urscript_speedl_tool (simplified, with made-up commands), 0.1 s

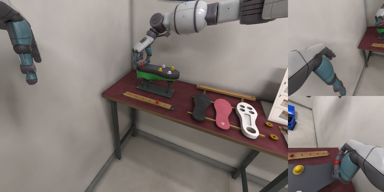R 0 340 807, 3 100 0, -90 3 -43, 2, tips 23 41 133, 27 73 134, 9 54 80. L -292 162 351, 0 100 0, 51 0 -86, 119, tips 21 13 152, 30 -130 154, 6 -130 154. Base. Camera 497, 2 58 82, 100 -4 0

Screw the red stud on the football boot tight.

right: speedl(in_tool([-0.005, -0.011, 0.000, 0.00, 0.00, 1.22]), a=5)
right: rq_move(255)
right: set_thumb([0.000, 0.000, 0.000])
right: set_index([0.000, 0.000, 0.000])
right: set_middle([0.000, 0.000, 0.000])
left: speedl(in_tool([0.000, 0.000, 0.000, 0.00, 0.00, 0.00]), a=5)
left: rq_move(0)
left: set_thumb([0.000, 0.000, 0.000])
left: set_index([0.000, 0.000, 0.000])
left: set_middle([0.000, 0.000, 0.000])
set_base([0.000, 0.000, 0.00])
